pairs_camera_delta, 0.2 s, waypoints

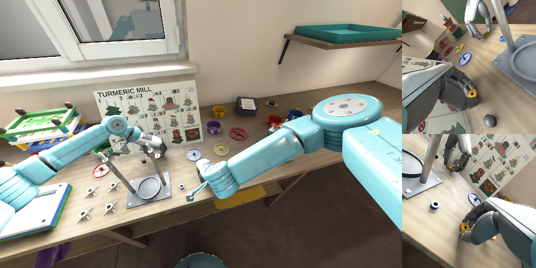R 10 180 538, 0 71 71, -26 -68 68, 18, tips 15 28 124, 24 62 126, 6 62 125. L -202 99 619, 0 71 71, -97 18 -18, 19, tips 15 -28 125, 24 -62 125, 6 -62 126. Base. Head 0 45. Camera 524, 0 -71 -71

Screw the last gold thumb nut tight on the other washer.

R: position x=+0 y=+0 z=+0 rotation rx=-0.4 ry=+0.3 rz=+0.5 grip=-14 thumb thumb_x=+2 thumb_y=+9 thumb_z=-2 index index_x=+0 index_y=-5 index_z=-2 middle middle_x=+0 middle_y=-2 middle_z=-1 | L: position x=+0 y=+0 z=+0 rotation rx=+0.2 ry=+0.3 rz=-0.5 grip=-15 thumb thumb_x=+0 thumb_y=-7 thumb_z=-2 index index_x=+0 index_y=+3 index_z=-1 middle middle_x=+0 middle_y=+3 middle_z=-1 | base forward=+0 left=-1 turn_left=+0.0
